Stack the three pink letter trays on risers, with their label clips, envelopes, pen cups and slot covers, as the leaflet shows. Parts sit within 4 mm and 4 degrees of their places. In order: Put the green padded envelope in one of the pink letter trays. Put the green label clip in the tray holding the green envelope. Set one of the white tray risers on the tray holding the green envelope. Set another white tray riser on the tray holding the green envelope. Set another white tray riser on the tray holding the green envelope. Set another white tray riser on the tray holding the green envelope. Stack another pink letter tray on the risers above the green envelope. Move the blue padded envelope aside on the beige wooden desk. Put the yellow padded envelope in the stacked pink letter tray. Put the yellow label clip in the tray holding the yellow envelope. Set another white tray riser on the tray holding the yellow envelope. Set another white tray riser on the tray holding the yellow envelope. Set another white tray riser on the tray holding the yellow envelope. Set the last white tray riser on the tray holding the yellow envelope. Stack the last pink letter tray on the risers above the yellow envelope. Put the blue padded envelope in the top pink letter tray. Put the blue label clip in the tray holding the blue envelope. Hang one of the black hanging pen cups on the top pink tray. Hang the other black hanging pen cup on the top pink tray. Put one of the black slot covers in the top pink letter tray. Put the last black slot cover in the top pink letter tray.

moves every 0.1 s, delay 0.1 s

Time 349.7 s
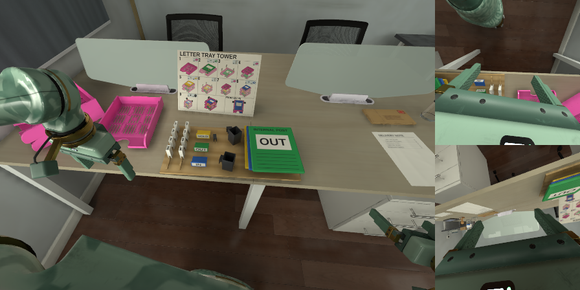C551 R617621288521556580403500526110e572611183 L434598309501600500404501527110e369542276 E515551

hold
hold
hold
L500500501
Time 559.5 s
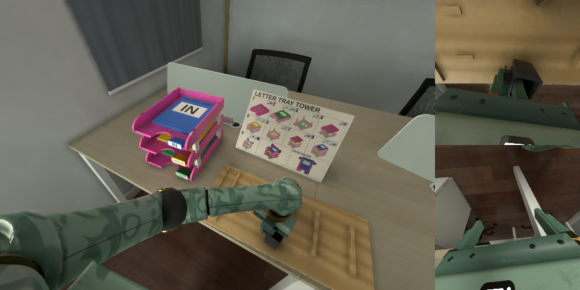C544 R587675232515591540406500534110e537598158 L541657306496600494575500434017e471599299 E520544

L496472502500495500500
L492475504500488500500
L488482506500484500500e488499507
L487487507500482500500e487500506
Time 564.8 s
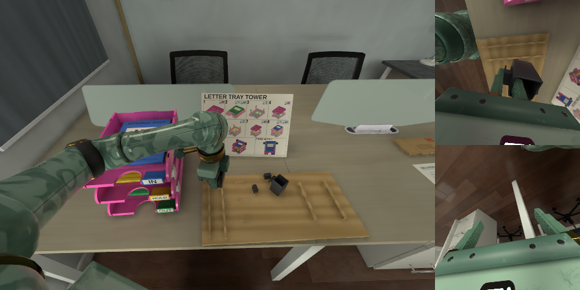C544 R587675232515590540406500534110e540598158 L499621330507600499527499596017e424579316 E520544

B499527467
B499520476
B500512485
hold
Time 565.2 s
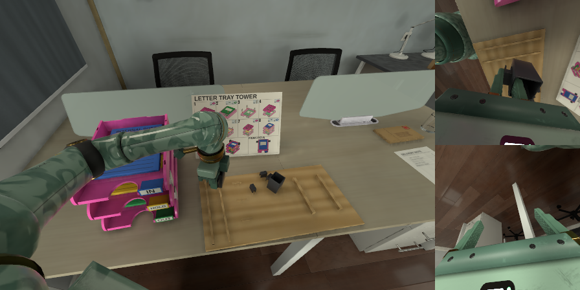C544 R587675232515590540406500534110e537598158 L499621330507600499527500596017e424579318 E520544

hold
hold
hold
hold
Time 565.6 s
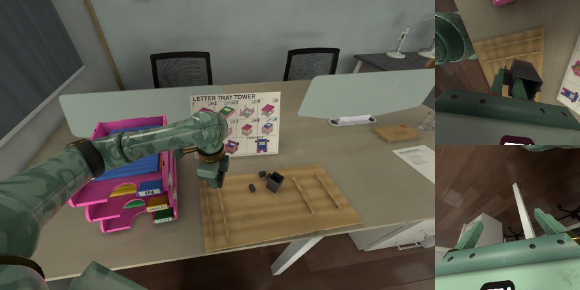C544 R587675232515590540406500534110e536598158 L499621330507600499527499596017e424579318 E520544

hold
hold
L495492512501494500500
L490485525503488500500
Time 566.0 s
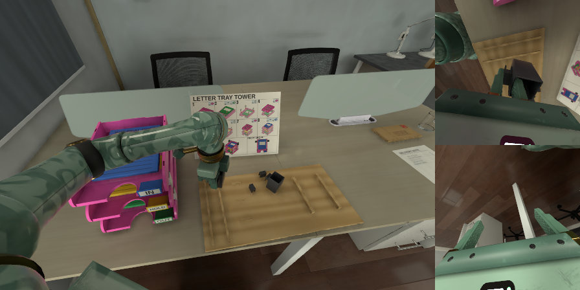C544 R587675232515591540406500534110e537598158 L499621330507600499526499597017e424579318 E520544

L486481532504485500500
L482478534504483500500
L479476535504482500500
L477477534504482501500
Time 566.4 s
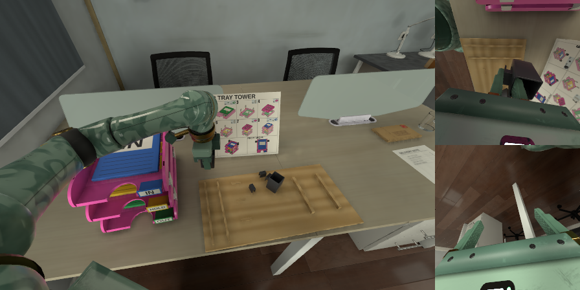C544 R587675232515590540406500534110e537598158 L492612345507600506502494600017e420572320 E520544

L475477533503481501500
L474477531503482500500
L471477530503482499500
L469477527503481499500e488486499
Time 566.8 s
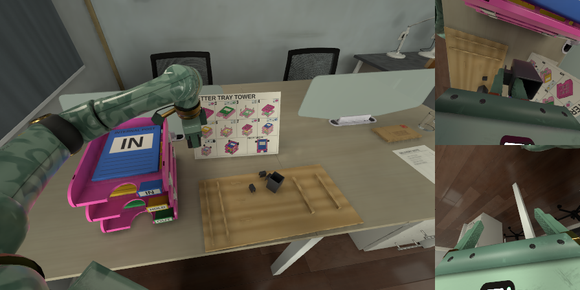C544 R587675232515591540406500534110e537598158 L482603357504599511478490597017e415564321 E520544

L468478525502481500500e489488498
L468480524502482500500
L466484522502482499500
L464488520501482499500
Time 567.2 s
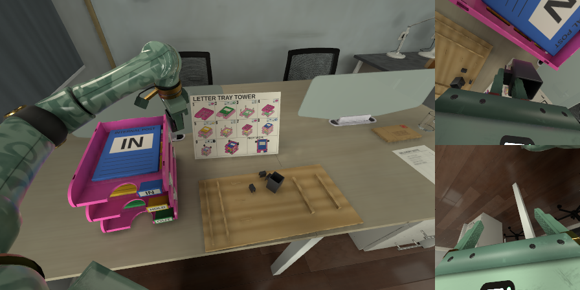C544 R587675232515591540406500534110e537598158 L467593370501599515448488585017e409558320 E520544

L462490518501481499500
L462492516501481500500
L461494514501482499500
L460494512501482499500
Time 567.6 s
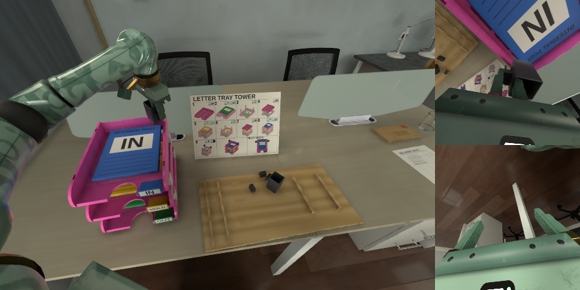C544 R587675232515590540406500534110e537598158 L450589378498599515426488566017e403554318 E520544

L458495509500481499500
L459496507500482498500
L459498506500482498500
L458499504500482498500
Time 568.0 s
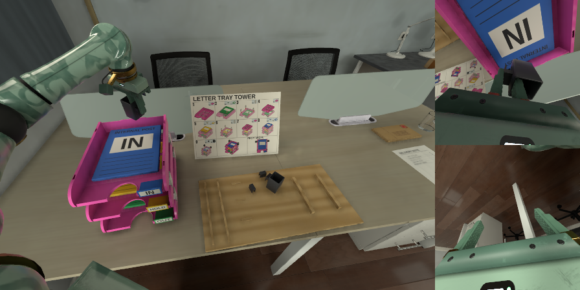C544 R587675232515590540406500534110e537598158 L432588382497599515410491543017e397552314 E520544

L457500501499481498500
L457501499499481498500
L458502497499482498500
L458503495499482498500
